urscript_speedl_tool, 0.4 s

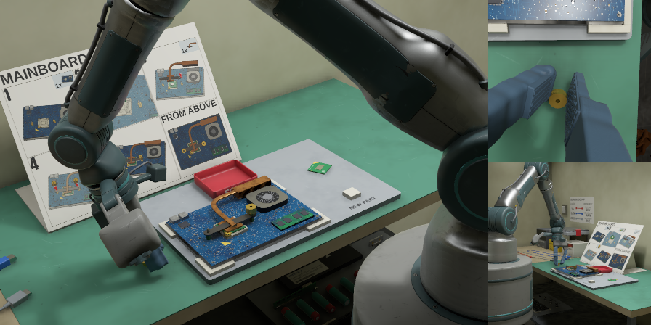R -179 680 897, 32 95 3, 27 -6 -96, 16. Camera 710, -3 49 87, 100 5 0

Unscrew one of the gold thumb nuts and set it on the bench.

speedl(in_tool([-0.015, 0.015, 0.022, -0.11, -0.67, 0.71]), a=5)
rq_move(221)
